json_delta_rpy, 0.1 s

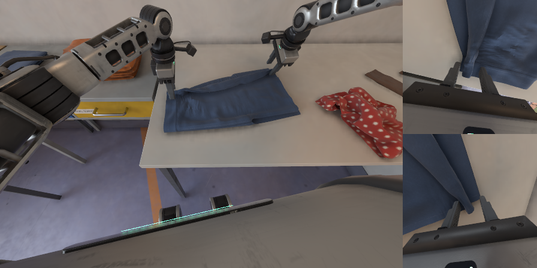R 596 -417 838, 37 -7 -93, 92 -7 37, 45. L 536 10 830, -1 -1 -100, -99 10 1, 44. Base. Head -12 57. Camera 108 -14 1178, 53 -11 -84, -20 -98 0

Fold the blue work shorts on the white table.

{"right": {"position": {"x": 3.4, "y": -0.2, "z": 0.6}, "rotation": {"roll": -0.3, "pitch": -0.9, "yaw": 0.0}, "grip": 0.43}, "left": {"position": {"x": 3.5, "y": -0.8, "z": 0.4}, "rotation": {"roll": -0.1, "pitch": -0.4, "yaw": 0.0}, "grip": 0.42}}
